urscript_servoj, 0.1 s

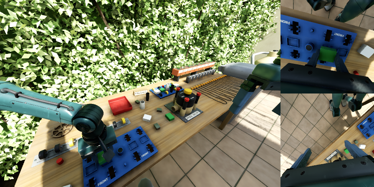R joints 136 70 -101 116 -61 111 -130, 330 -312 286, 0 0 -100, 0 100 0, 110. L joints 113 45 -120 137 92 -70 121, 295 155 58, -1 0 -100, -54 84 1, 46. Torso joints 292. Base. Camera 119 4 462, 85 4 -53, 5 -100 0
servoj([2.3764, 1.2172, -1.7701, 2.0218, -1.0604, 1.9437, -2.2654]) # right
rq_move(0) # right
servoj([1.9761, 0.7805, -2.0861, 2.3993, 1.6135, -1.2165, 2.1079]) # left
rq_move(148) # left
set_torso([0.292])
set_base([0.000, 0.000, 0.0000])

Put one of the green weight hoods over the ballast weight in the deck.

servoj([1.9494, 0.7712, -2.1009, 2.3911, 1.5775, -1.2028, 2.1175]) # left
rq_move(171) # left
set_base([0.000, 0.000, 0.0001])
